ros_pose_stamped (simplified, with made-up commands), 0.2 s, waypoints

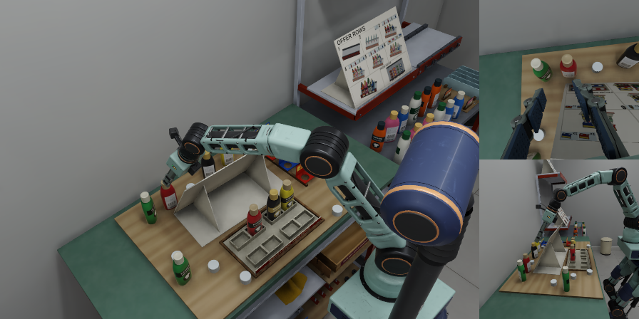R 675 268 272, 52 9 -85, 18 -98 0, 48. Base. Camera -199 662 1239, 57 -43 -70, -65 -76 -6
pose: {position: {x: 0.6750, y: 0.2677, z: 0.2720}, orientation: {x: -0.958, y: -0.088, z: -0.272, w: 0.023}}
gripper: {position: 0.0480}
base: {forward: 0.0000, left: 0.0000, turn_left: 0.000}

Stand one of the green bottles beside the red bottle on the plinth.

pose: {position: {x: 0.7074, y: 0.3010, z: 0.2410}, orientation: {x: -0.954, y: -0.091, z: -0.284, w: 0.027}}
base: {forward: -0.0001, left: -0.0002, turn_left: 0.000}
